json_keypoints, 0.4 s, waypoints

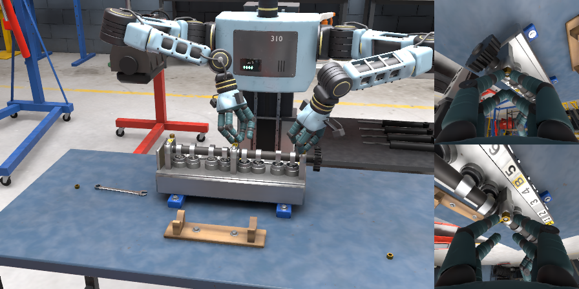R 332 -42 988, 27 31 -91, -76 65 0, 21, tips 19 -19 131, 19 19 131, -19 18 131, -19 -18 131. L 359 127 989, -25 -33 -91, 79 -61 1, 5, tips 18 12 129, 19 -10 129, -19 -5 128, -19 4 128. Base. Camera 1542 127 1516, -89 -17 -41, -19 98 -1
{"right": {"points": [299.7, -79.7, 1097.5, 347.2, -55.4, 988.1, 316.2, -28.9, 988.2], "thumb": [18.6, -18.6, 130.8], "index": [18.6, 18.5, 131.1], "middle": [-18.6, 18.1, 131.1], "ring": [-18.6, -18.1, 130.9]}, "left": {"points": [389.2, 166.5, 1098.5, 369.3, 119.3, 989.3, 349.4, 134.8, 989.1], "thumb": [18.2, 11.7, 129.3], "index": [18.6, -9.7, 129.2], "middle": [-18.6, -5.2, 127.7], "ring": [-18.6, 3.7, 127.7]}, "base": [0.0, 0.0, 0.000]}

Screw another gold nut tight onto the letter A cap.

{"right": {"points": [300.7, -79.5, 1098.1, 344.6, -52.0, 988.8, 320.8, -31.6, 988.8], "thumb": [18.6, -14.6, 130.8], "index": [18.6, 13.5, 131.1], "middle": [-18.6, 13.2, 131.1], "ring": [-18.6, -12.7, 130.9]}, "left": {"points": [397.7, 156.4, 1094.0, 361.0, 121.5, 984.8, 350.6, 138.5, 984.7], "thumb": [18.2, -20.4, 107.2], "index": [17.6, 34.3, 88.1], "middle": [-18.6, 33.8, 89.7], "ring": [-18.6, -35.3, 88.8]}, "base": [0.0, -0.1, 0.000]}
